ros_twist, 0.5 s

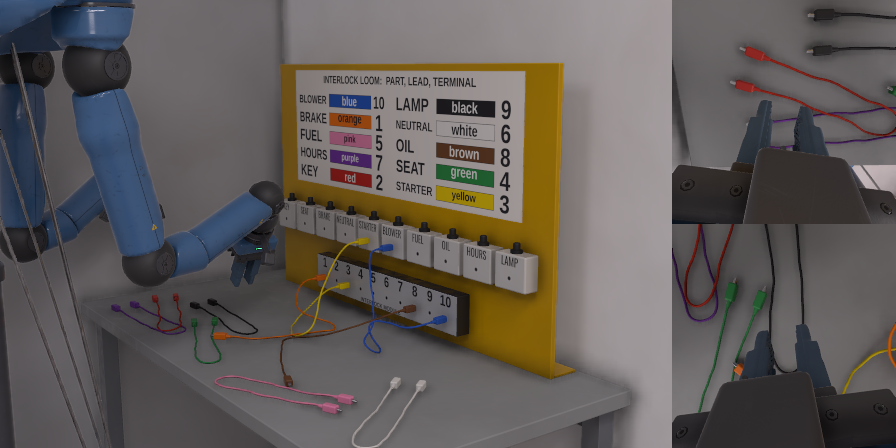R 459 7 117, -1 51 -86, 100 3 0, 24. L 375 290 135, 25 -4 -97, -17 -98 0, 24. Base. Camera -450 -1723 596, 55 82 -18, 83 -56 -2

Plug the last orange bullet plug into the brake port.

right_twist: {linear: {x: -0.141, y: -0.072, z: -0.082}, angular: {x: -0.07, y: -0.07, z: 1.15}}
right_gripper: {position: 0.024}
left_twist: {linear: {x: 0.000, y: 0.000, z: 0.000}, angular: {x: 0.00, y: 0.00, z: 0.00}}
left_gripper: {position: 0.024}
cmd_vel: {linear: {x: 0.000, y: 0.000}, angular: {z: 0.000}}
